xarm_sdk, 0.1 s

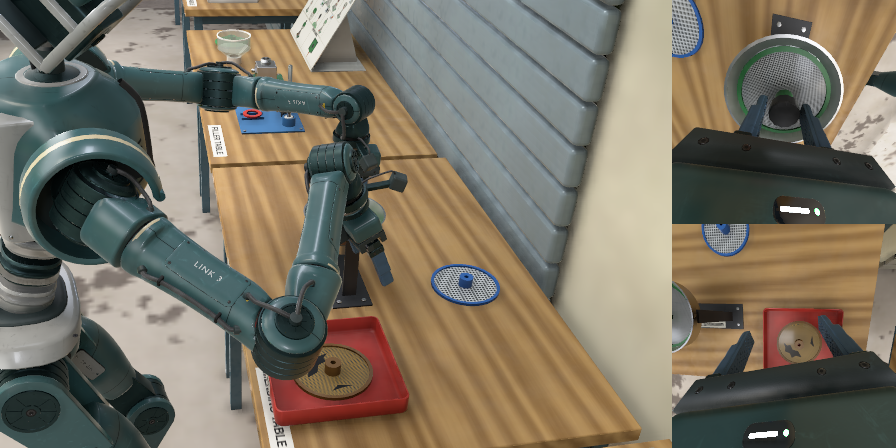R 476 -201 211, 39 3 -92, 6 -100 -1, 90. L 540 58 165, -1 0 -100, -97 23 1, 45. Base. Camera -26 -1187 941, 35 78 -52, 93 -37 6
right.set_servo_cartesian([475.9, -201.0, 211.1, -179.6, -23.2, 3.4])
right.set_gripper_position(699)
left.set_servo_cartesian([539.9, 57.7, 164.7, 179.3, -0.1, -103.1])
left.set_gripper_position(351)
base.move(0.0, 0.0, 0.0)

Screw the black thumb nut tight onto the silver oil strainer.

left.set_servo_cartesian([539.9, 57.8, 164.2, 179.3, -0.1, -109.5])
left.set_gripper_position(217)
